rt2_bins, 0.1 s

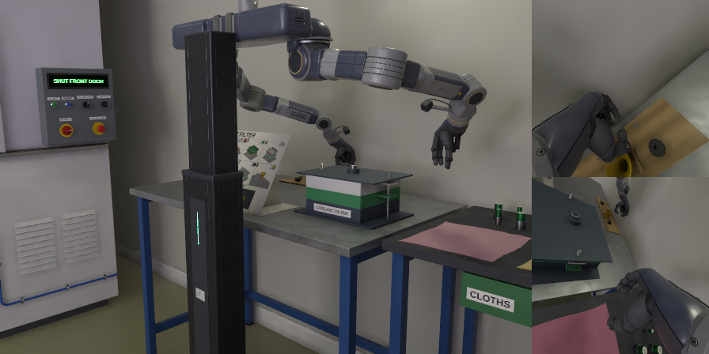R 371 -474 1060, 0 0 -100, 66 76 0, 52, tips 15 13 124, 23 80 126, 7 80 125, -10 41 66, -22 40 59. L 657 117 947, -1 0 -100, -100 9 1, 11, tips 17 -28 106, 18 -66 108, 6 -44 74, -10 -40 66, -22 -38 59. Base. Camera -962 -1181 1270, 66 73 -17, 74 -67 -1

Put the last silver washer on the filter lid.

0 128 127 127 128 128 128 116 128 128 128 128 128 128 128 128 128 128 128 128 128 128 128 130 128 121 128 128 129 225 128 128 128 128 128 128 128 128 128 128 128 128 128 128 128 128 128 128
